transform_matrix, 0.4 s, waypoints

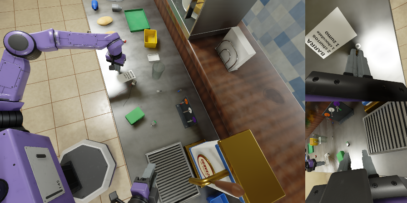R 460 -203 177, 65 34 -68, -17 -80 -57, 30. L 583 357 12, -1 -1 -100, -67 74 0, 5. Base. Camera 427 -116 773, 28 23 -93, 85 -52 12
right matrix: 0.737 -0.171 0.654 0.460 -0.489 -0.802 0.342 -0.203 0.466 -0.572 -0.675 0.177; gripper: 0.030
left matrix: -0.744 -0.668 -0.014 0.583 -0.668 0.745 -0.010 0.357 0.017 0.002 -1.000 0.012; gripper: 0.005
base: 0.000 0.000 0.000

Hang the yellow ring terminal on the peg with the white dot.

right matrix: 0.737 -0.171 0.654 0.460 -0.489 -0.803 0.342 -0.203 0.466 -0.572 -0.675 0.177
left matrix: -0.747 -0.664 0.006 0.585 -0.664 0.747 -0.017 0.353 0.006 -0.017 -1.000 0.038; gripper: 0.000
